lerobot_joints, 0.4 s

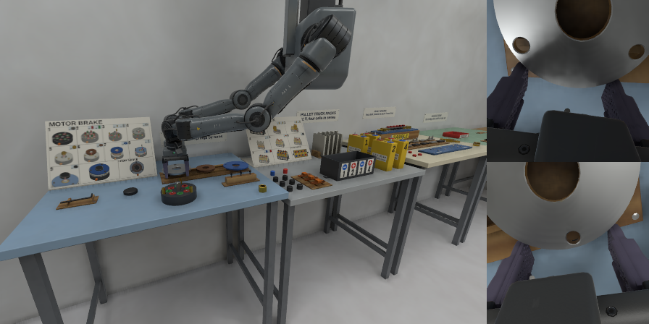R joints 46 -11 -6 32 -15 -79 -75, 627 -63 881, -3 10 -100, 98 21 -1, 78. L joints 35 -9 -8 50 -25 -84 -41, 598 69 879, 2 -9 -100, -98 -21 0, 78. Torso joints 551. Base. Camera 378 1039 1238, -7 -95 -31, -100 8 0
{"right_j1.pos": 46.1, "right_j2.pos": -10.8, "right_j3.pos": -6.2, "right_j4.pos": 32.3, "right_j5.pos": -15.0, "right_j6.pos": -79.3, "right_j7.pos": -75.4, "right_grip.pos": 83, "left_j1.pos": 35.3, "left_j2.pos": -8.5, "left_j3.pos": -7.6, "left_j4.pos": 50.3, "left_j5.pos": -25.2, "left_j6.pos": -83.8, "left_j7.pos": -41.5, "left_grip.pos": 83, "t1.pos": 551.2, "forward.pos": 0.0, "left.pos": 0.0, "turn_left.pos": 0.0}

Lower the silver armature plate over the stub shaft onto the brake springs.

{"right_j1.pos": 43.3, "right_j2.pos": -12.0, "right_j3.pos": -3.5, "right_j4.pos": 43.9, "right_j5.pos": -18.4, "right_j6.pos": -88.3, "right_j7.pos": -72.9, "right_grip.pos": 82, "left_j1.pos": 34.4, "left_j2.pos": -11.0, "left_j3.pos": -3.7, "left_j4.pos": 58.5, "left_j5.pos": -27.8, "left_j6.pos": -91.3, "left_j7.pos": -40.6, "left_grip.pos": 81, "t1.pos": 551.7, "forward.pos": 0.0, "left.pos": 0.0, "turn_left.pos": 0.0}
